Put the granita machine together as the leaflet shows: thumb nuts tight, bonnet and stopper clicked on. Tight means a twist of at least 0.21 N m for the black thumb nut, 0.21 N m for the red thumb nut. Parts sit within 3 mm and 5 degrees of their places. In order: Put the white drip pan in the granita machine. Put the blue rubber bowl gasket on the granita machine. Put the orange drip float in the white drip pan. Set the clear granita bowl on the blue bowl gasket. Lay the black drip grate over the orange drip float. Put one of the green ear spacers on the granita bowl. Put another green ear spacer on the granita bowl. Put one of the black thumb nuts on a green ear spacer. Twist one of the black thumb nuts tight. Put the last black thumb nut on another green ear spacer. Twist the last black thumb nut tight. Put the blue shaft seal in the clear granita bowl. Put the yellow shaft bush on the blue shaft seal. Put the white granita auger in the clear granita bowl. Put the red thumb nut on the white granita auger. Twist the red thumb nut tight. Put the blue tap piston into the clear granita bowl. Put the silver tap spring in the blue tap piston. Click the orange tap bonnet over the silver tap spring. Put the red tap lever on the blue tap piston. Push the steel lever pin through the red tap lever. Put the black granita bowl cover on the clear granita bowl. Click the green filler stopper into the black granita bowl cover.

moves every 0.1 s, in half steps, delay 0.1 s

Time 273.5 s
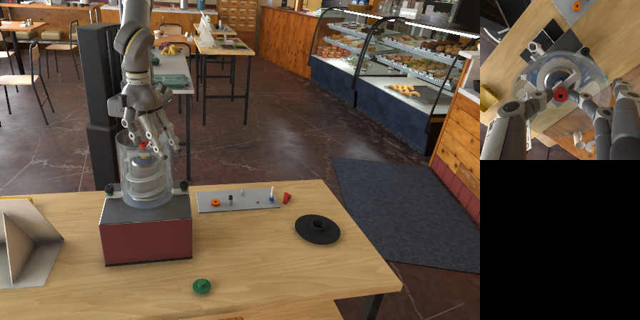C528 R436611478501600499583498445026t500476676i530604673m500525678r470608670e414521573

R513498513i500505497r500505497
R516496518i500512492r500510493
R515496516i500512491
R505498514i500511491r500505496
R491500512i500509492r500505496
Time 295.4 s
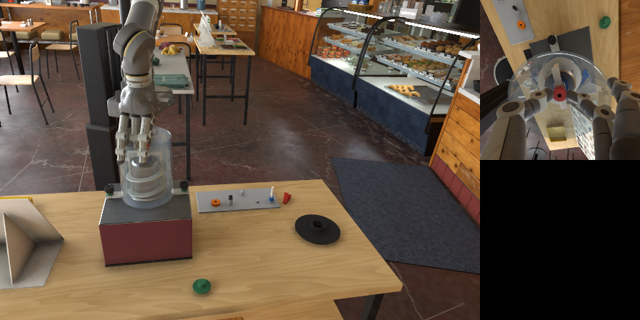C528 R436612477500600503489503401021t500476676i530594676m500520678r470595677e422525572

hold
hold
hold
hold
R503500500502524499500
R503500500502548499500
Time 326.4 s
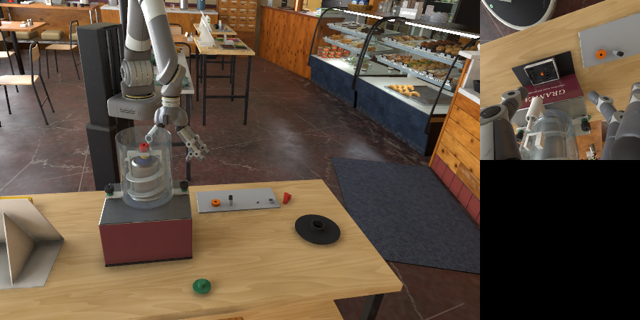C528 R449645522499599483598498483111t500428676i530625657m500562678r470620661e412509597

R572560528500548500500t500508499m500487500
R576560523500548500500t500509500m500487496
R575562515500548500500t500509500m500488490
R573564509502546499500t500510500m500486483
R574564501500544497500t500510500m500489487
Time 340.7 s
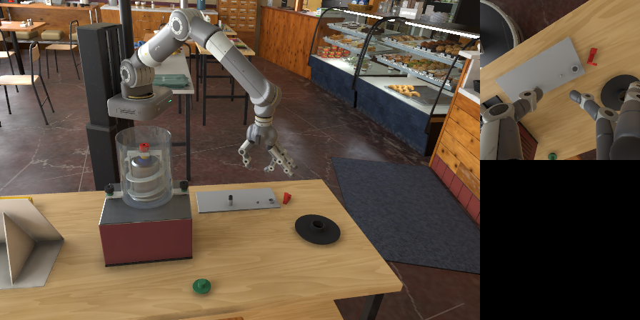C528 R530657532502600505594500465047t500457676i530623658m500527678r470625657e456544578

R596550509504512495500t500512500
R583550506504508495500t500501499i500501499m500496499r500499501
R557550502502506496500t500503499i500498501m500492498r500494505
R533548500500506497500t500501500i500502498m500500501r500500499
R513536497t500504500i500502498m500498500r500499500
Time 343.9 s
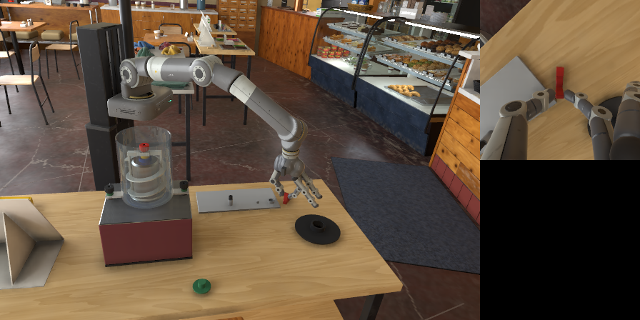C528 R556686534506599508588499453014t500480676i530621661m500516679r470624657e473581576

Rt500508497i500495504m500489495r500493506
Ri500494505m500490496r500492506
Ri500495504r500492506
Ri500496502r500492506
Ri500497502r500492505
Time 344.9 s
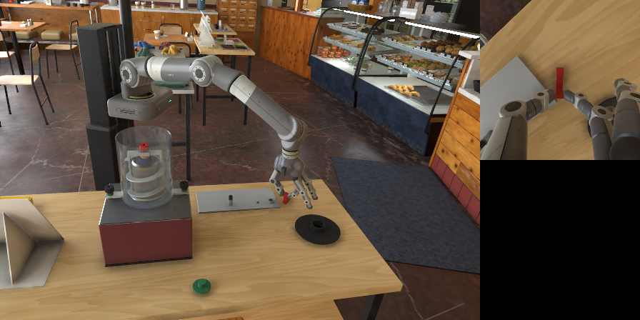C528 R556685534506599508588499453011t500480675i530605672m500515677r470603673e473580576

R468432497499518498500i500502499
R446424499499528498500
R430432498499534498500r500498501
R420438501498536497500
R408436502498544497500
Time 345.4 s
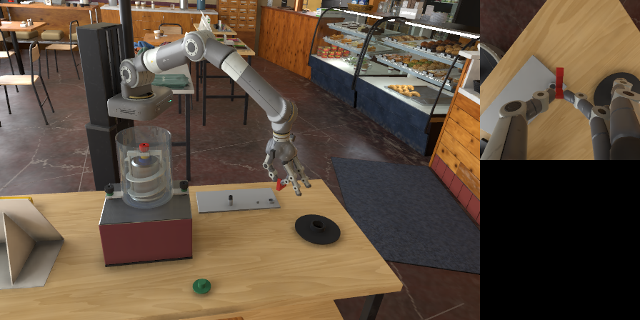C528 R545668534510599505577496436011t500480675i530605672m500515677r470598675e465556579

R397434504499554498500
R391436503497560500500
R392438505494562499500
R392440505494566499500
R393440502496568501500
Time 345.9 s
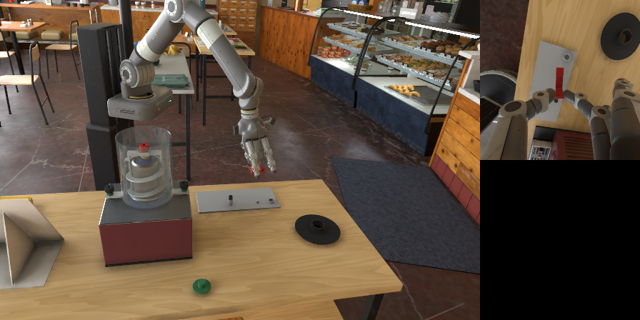C528 R517650535514599495534490407011t500480675i530606672m500515677r470597676e446526592

R392442497494570502500
R391442496494570505500
R392442495494570505500
R393444489494570505500
R394446483495568506500
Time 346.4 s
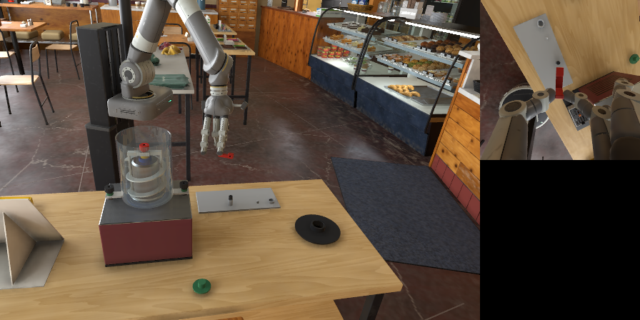C528 R487634534506598482468485407011t500480675i530606672m500515677r470597676e429511610

R393446479496566508500
R392448472496564508500
R395448465496562508500
R397452455497556510500
R401456447499550508500
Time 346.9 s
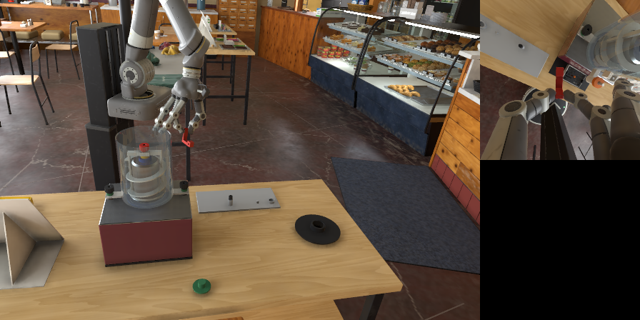C528 R456619528490597479419480444011t500480675i530606672m500515677r470597676e415505616

R413468443498542507500
R426482441498534507500
R447504448499526506500
R470520458499518506500e537514466
R486526475e526510475
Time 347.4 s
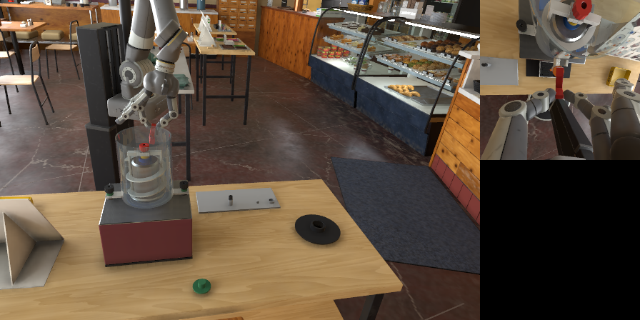C528 R434613514479597484405476478011t500480675i530606672m500515677r470597676e418507611

R497524492e515506491
R500512500
R500502500
R500500500
hold
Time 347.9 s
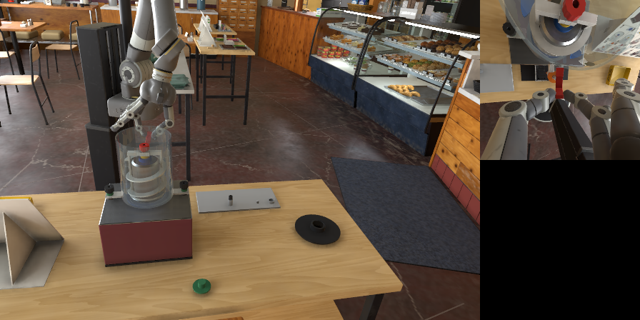C528 R432618511477596485405474482011t500480675i530606672m500515677r470597676e422509607

hold
R502504499
R502510499498500501500
R502512499
R502508499
R503504500
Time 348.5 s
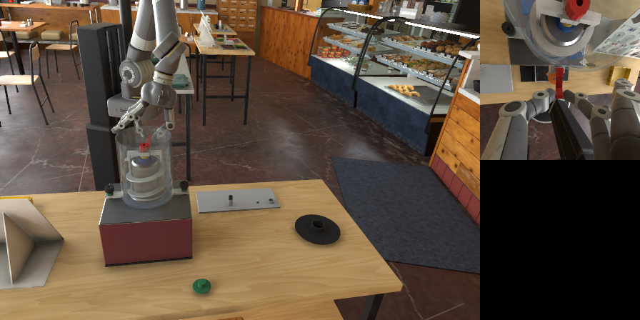C528 R432620511476596484405473482011t500480675i530606672m500515677r470597676e423509607

R504502502
R497500500503500488500
R488500497506500475500
R479500496507500470500
R482502496505500471500
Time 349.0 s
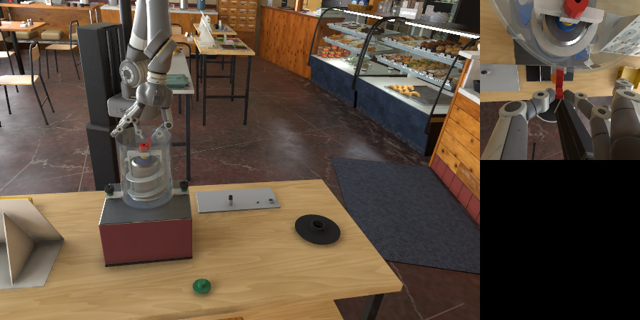C528 R431621511487598487403485481011t500480675i530606672m500515677r470597676e420508606

R492502499503500480500
R497504500
R499506498
R499508498
R498510501
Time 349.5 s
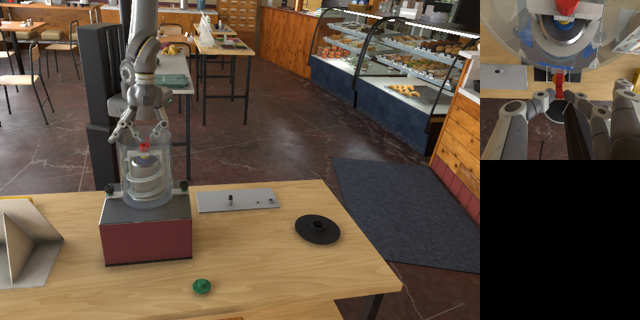C528 R429622510499599488402497481011t500480675i530606672m500515677r470597676e415507604

R500510500
R500506497
R501504494
R500504497
hold
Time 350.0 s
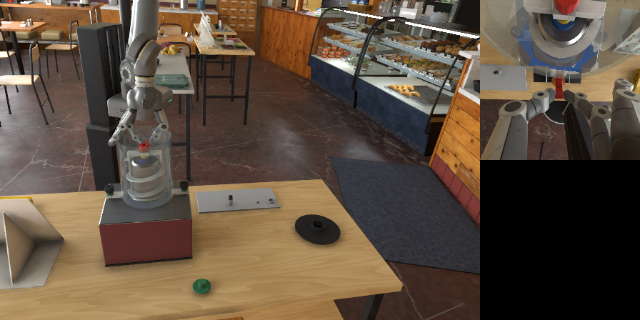C528 R429624509499599488402497481011t500480675i530606672m500515677r470597676e416508603

hold
R500500500
hold
hold
hold
Rt500504499i500501499m500495499
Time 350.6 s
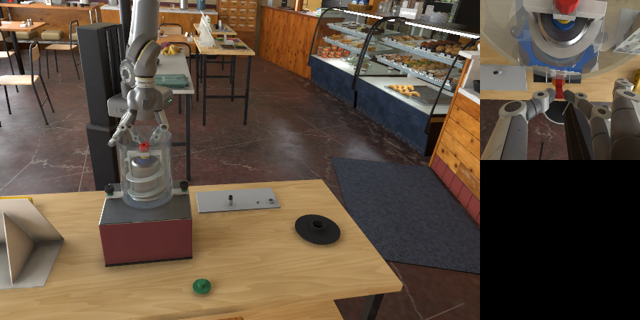C528 R430624510499599488402497481011t500480675i530606672m500515677r470597676e416508603

Rt500501500i500501500m500499500
Rt500498500i500501500m500501500
Rt500497500m500502500
Rt500496500m500503500
Rt500494500i500505497m500507500r500508496
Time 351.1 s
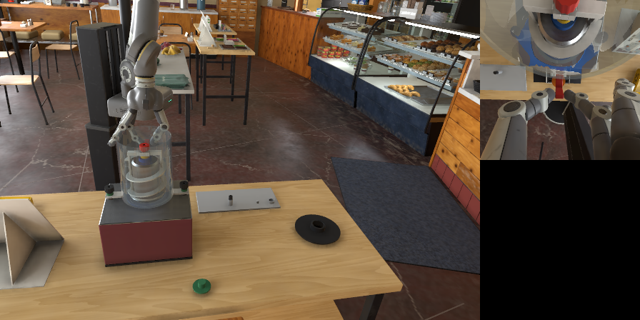C528 R429624510499599488402497481016t500478675i530606672m500517678r470597676e416508603

Rt500496500i500512491r500516491
Rt500497500i500509493m500505500r500520487
Ri500509493r500515489
Ri500509492r500509492
R500494500i500508493m500501500r500509492
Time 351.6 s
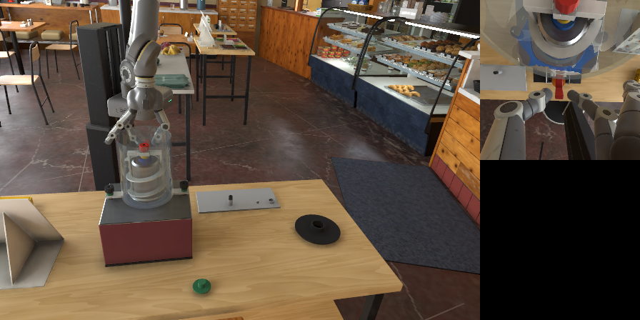C528 R429624510499599488402497481028t500473676i530618663m500524678r470616665e416508603

R500484500r500509492
R500474500i500503498r500507494
R500466500r500503497
R500468500r500505496
R500476500
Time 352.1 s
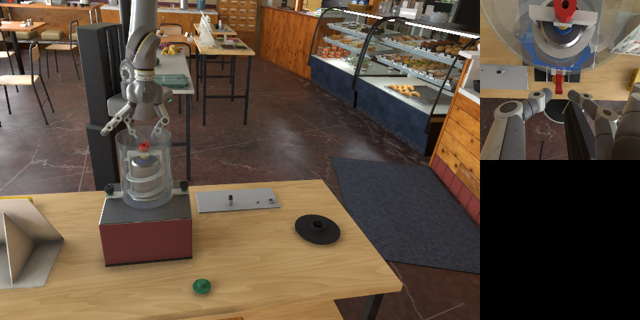C528 R429618509499599488402497481029t500473676i530625657m500525678r470620661e414507605

R500488500r500503497
Rr500504496
Rr500504496
Rr500503497
Rr500503497
hold
Rr500503497
hold
Rr500503497
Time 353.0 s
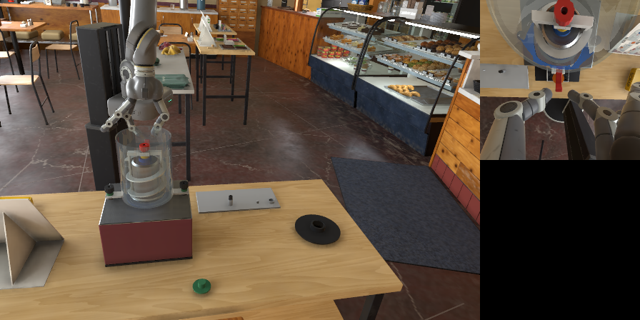C528 R429616510499599488402497481029t500473676i530625657m500525678r470619662e413506606

R506500508502498499500t500501500m500497499r500506495
R517504519503492498500t500504499i500497502m500492498r500504497
R534506537505482494500t500501500i500499500m500498500r500506495
R553502555507472490500t500504499i500499501m500495499r500501499
R573494568509460483500t500499501i500503498m500503501r500502498
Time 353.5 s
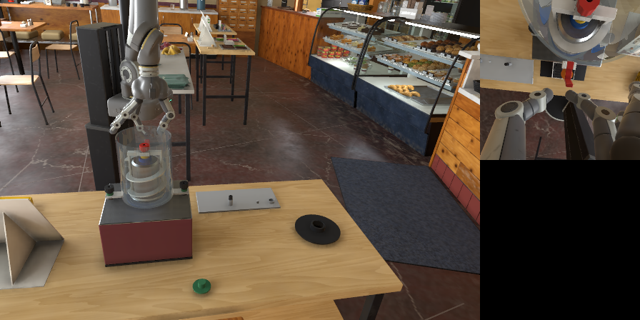C528 R435617516504600492404501471022t500475675i530622659m500521677r470623659e411506608

R589486570512448476500r500502498
R600486561508442471500m500504501r500504496
R609494553506440465500
R608514538501442462500
R603538519495448458500r500504496
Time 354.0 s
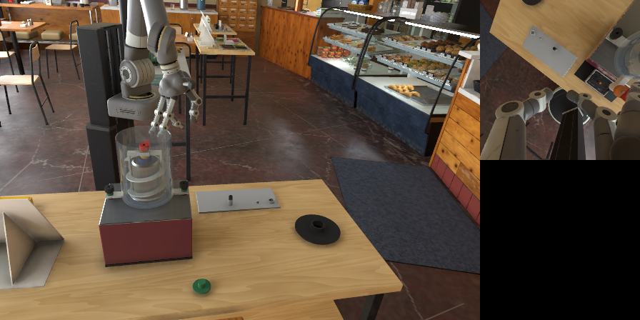C528 R463615533530595506435525428026t500474676i530624658m500523678r470622660e408504611

R593556506490454457500
R576568497485462461500
R561578491482468463500
R550584487478476464500
R545590483477482467500
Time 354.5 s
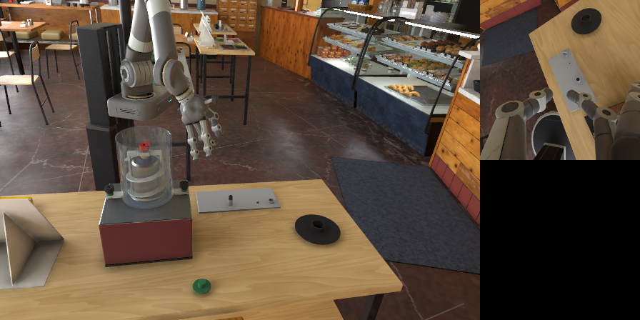C528 R486632534557581513479529407026t500474676i530624658m500523678r470622660e420511597

R539596482475484471500
R535604480473488475500
R530608480471492479500
R525606480472496484500
R518600481476498488500
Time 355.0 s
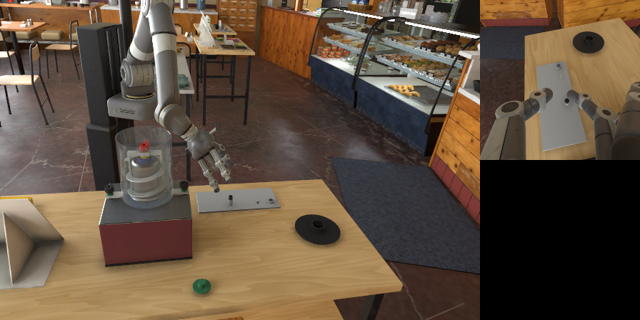C528 R497659529573568504498508400026t500474676i530624658m500523678r470622660e429525576

R511586484484500492500
R504568489489502496500
R500546493493502498500
R498530497
R499514498
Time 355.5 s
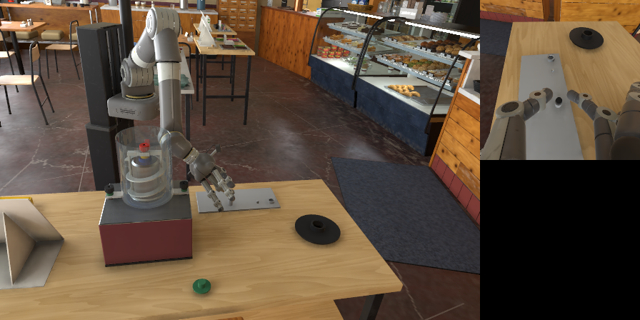C528 R500678525577564497499497400026t500474676i530624658m500523678r470622660e436541563

hold
R500500500
hold
hold
hold
R498510501
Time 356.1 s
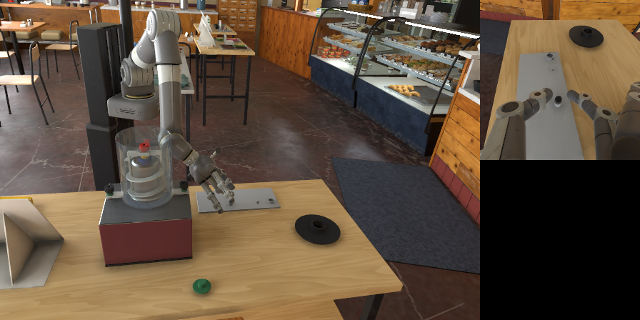C528 R500679525577564497499497400026t500474676i530624658m500523678r470622660e437542562

R498520501
R499528498
R499532498
R500526500
R501516502
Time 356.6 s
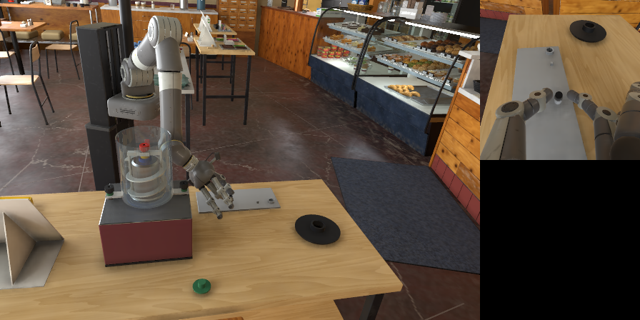C528 R499685525577564497499497400026t500474676i530624658m500523678r470622660e438547559

R501506502
hold
hold
Rt500505500m500496500r500503497
hold
Rt500506500m500495500
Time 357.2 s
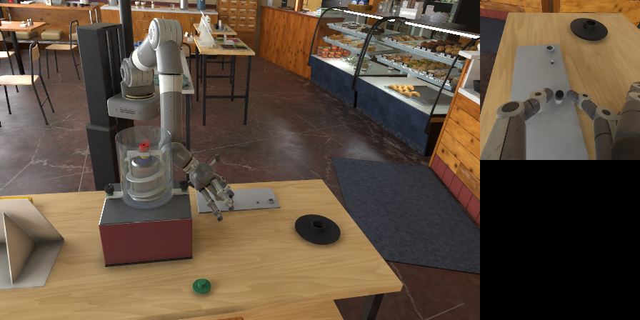C528 R500687525577564497499497400022t500476676i530624658m500522678r470621660e439549558

Rt500506500m500495500
Rt500505500m500495500
Rt500505500m500495500
Rt500502499m500498499
Rt500505498i500499501m500493497r500502498
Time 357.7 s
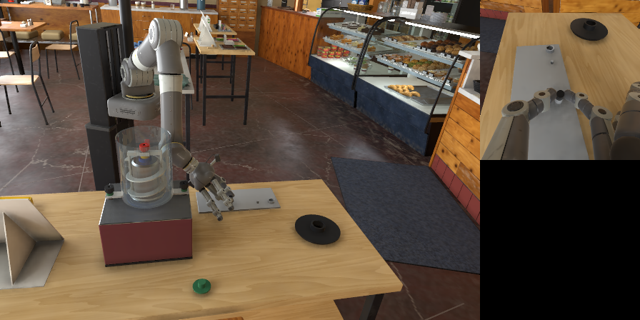C528 R500687525577564497499497400012t500482677i530624658m500517679r470621660e439549558

Rt500509496i500494505m500487494r500498502
Rt500510496i500491508m500486494r500494505
Rt500510496i500492507m500486495r500492506
Ri500492506r500492506
Ri500493505r500494504
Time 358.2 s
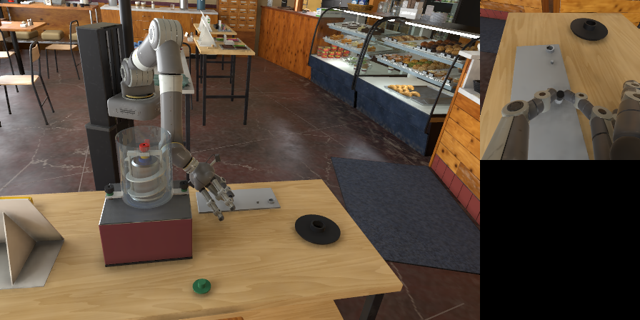C528 R500687525577564497499497400010t500483676i530616665m500516677r470613666e439549558

Ri500495503r500495503
hold
R499498498i500502499r500495503
R499482498r500494503
R498464501
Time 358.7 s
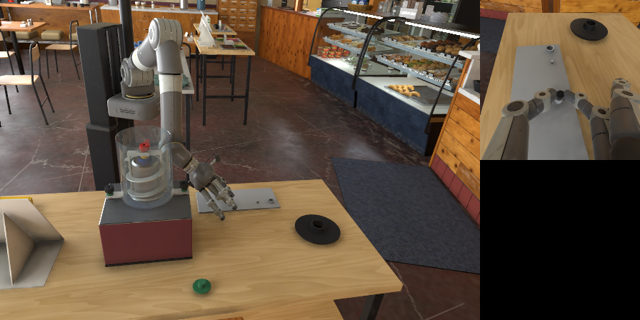C528 R500686525577564497499497400010t500483676i530604673m500515678r470606671e439549558

R499446506501502502500r500495502
R497438515504504505500i500501499r500495502
R483442541510514507500r500494503
R466446564519526511500
R440444566528536514500
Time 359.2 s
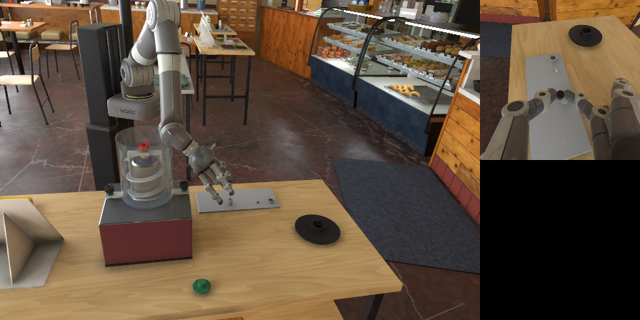C528 R497672532574567494490503401010t500483676i530604673m500516678r470597675e436535568

R417440556535544513500
R406444535540546509500
R407448516543548507500
R405452498547552502500
R400452489549554495500
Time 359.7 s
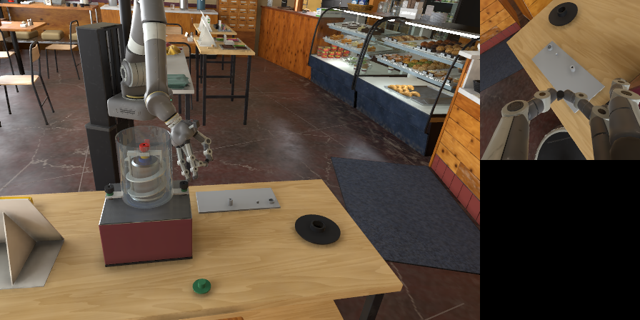C528 R473656542564576490448533421010t500483676i530603674m500516678r470595676e420515588

R396454477550556487500
R398458470548558478500
R399462464544558471500
R399466457540558467500
R398470450533558462500
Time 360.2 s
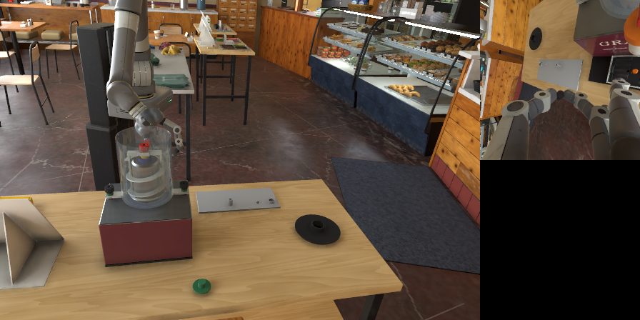C528 R445644535572568485431569481010t500483676i530603674m500516678r470595676e405509592

R399472441527558456500
R400476436519556453500
R399480429512554453500e444540427
R409484424505548458500
R424490425499540466500
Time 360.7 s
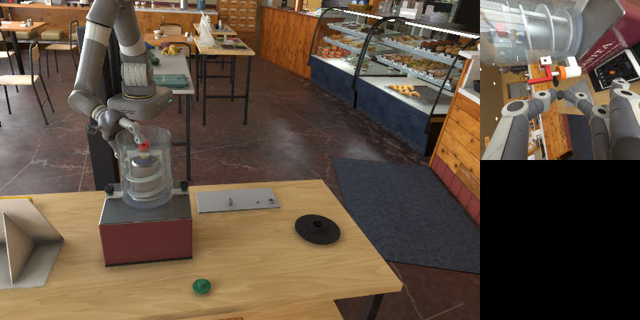C528 R418636517580541455468591526010t500483676i530603674m500516678r470595676e393516577

R446496430498530474500
R470500438498522481500
R500502454497516490500
R531502471498508494500
R542500483
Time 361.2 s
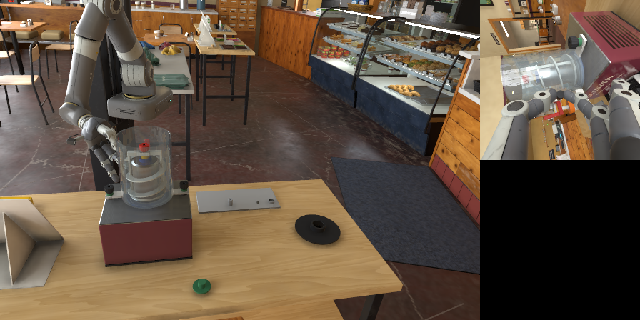C528 R410635501574525438492595529010t500483676i530603674m500516678r470595676e387525565

R533500490
R518500497
hold
hold
hold
hold
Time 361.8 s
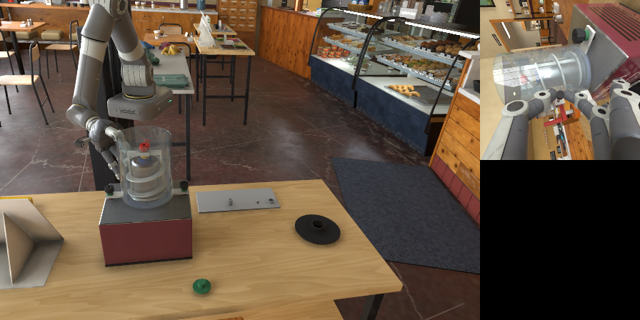C528 R416635499574525437493595529010t500483676i530603674m500516678r470595676e391525564

R507498500498500504500
R512498499499498508500
R511498501
R508498501
R508500501
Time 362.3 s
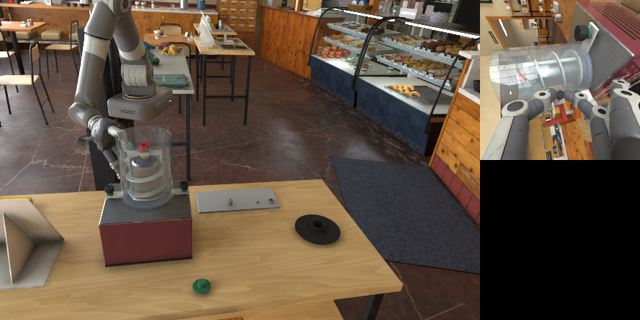C528 R418634499574527438489595528010t500483676i530603674m500516678r470595676e393524566

R510500503
R510500503
R510500503
hold
hold
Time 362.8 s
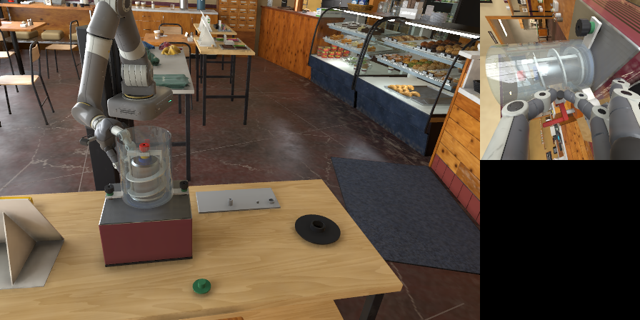C528 R420634500574527438489595528009t500483676i530603674m500516678r470595676e395523567

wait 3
Rt500505498i500503498m500493497
Rt500499500i500501500m500499500
Rt500498500m500501500
Rt500497500m500502500
Rt500496500i500500501m500503499
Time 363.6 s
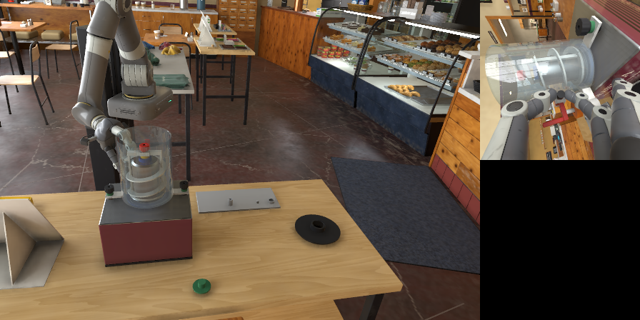C528 R420634500574527438489595528013t500482675i530603674m500518678r470595676e395523567

Rt500495500r500502499
Rt500495501i500502499m500502500r500504498
Rt500495501
R494500499t500495501
R484500495t500495501
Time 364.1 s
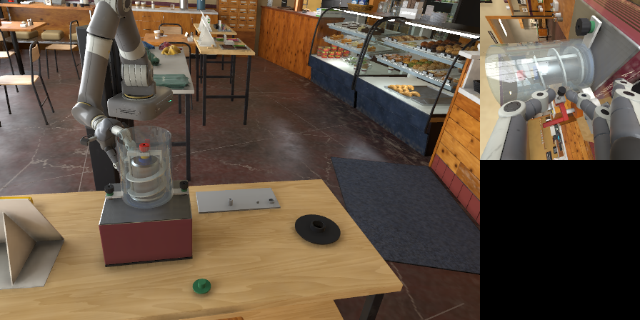C528 R420634500574527438489595528018t500479675i530604673m500521678r470598675e395523567

R478500494t500496501
R479500496t500499500i500505497r500506497
R486500498t500501500i500508494r500515491
Ri500514489r500516490
R499500498i500511492r500516489
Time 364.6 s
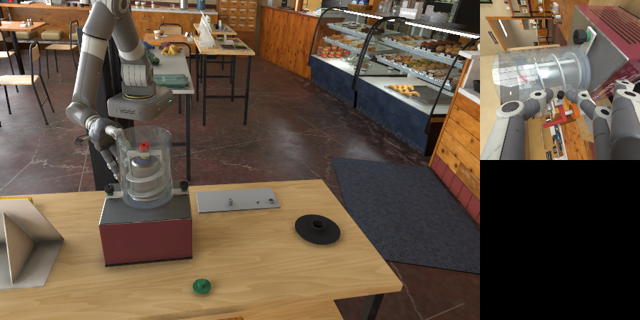C528 R416634499574527438489595528022t500476676i530608670m500521678r470608669e392524566

Ri500510492r500512491
Ri500506495r500508493
Ri500505496r500505496
Ri500506495
Ri500505496
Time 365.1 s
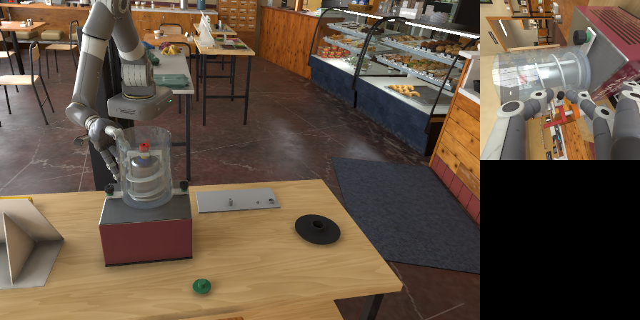C528 R416635499574527438489595528021t500476676i530616664m500521678r470624657e392524566

Ri500505496
R498506501i500505496
R495518504i500505496
R491526505500498500500i500504496
R489530506
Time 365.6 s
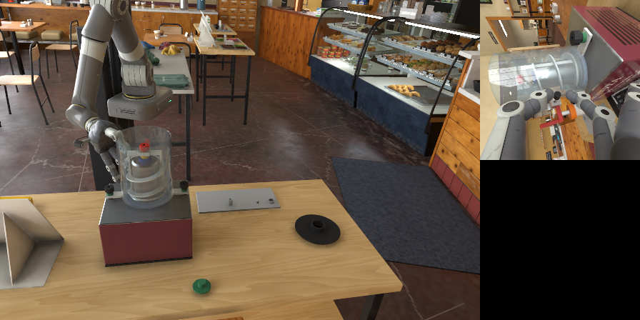C528 R415637499574527438489595528021t500476676i530623659m500521678r470625657e392525564

R498522507i500503497
R506508508i500505496
R510498507
R512496509i500502498
R510494510
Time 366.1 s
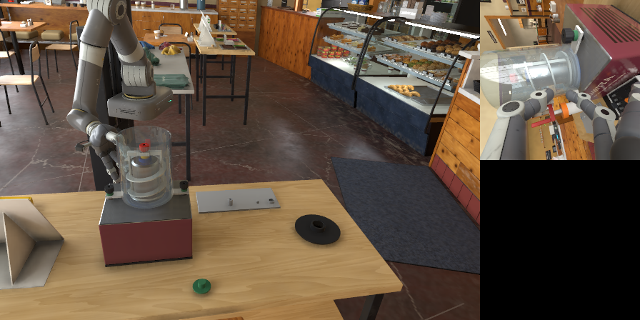C528 R416640501574527439489595528021t500476676i530625657m500521678r470625657e391528561

R510494510
R509496508
R506498505
R504498502
R503498500
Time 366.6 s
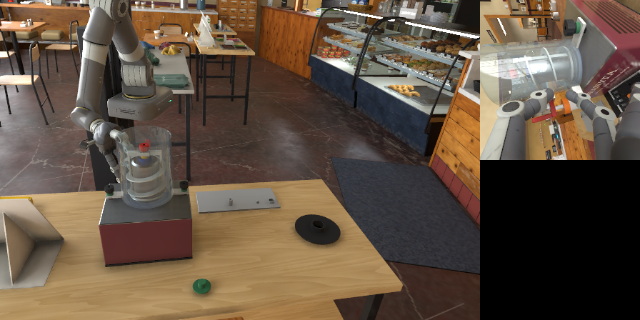C528 R418639503574527439489595528021t500476676i530625657m500521678r470625657e392527562

R504500499
R508502497
R508500497
R504500499
hold
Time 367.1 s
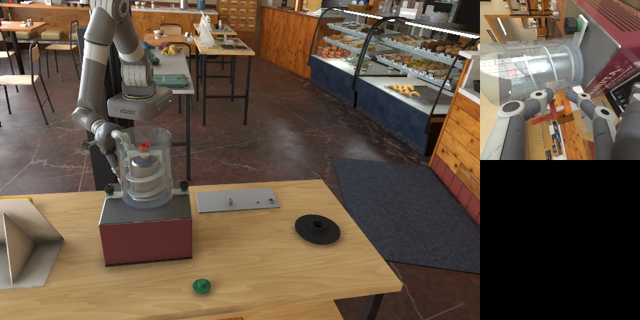C528 R419639502574527439489595528021t500477676i530625657m500521678r470625657e393527562

hold
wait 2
R488498501
R476494501
R468482502
R470472503
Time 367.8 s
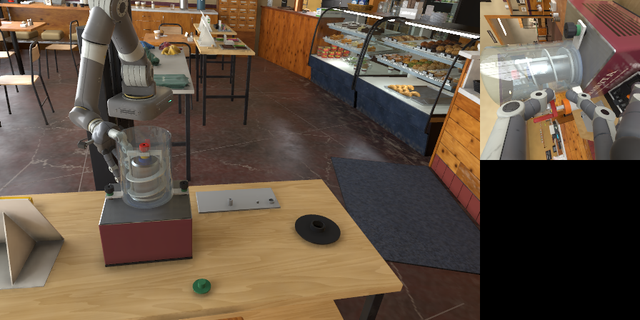C528 R416638503574527439489595528021t500477676i530625657m500521678r470625657e392527563

R478474504
R488482501
R494490499
hold
hold
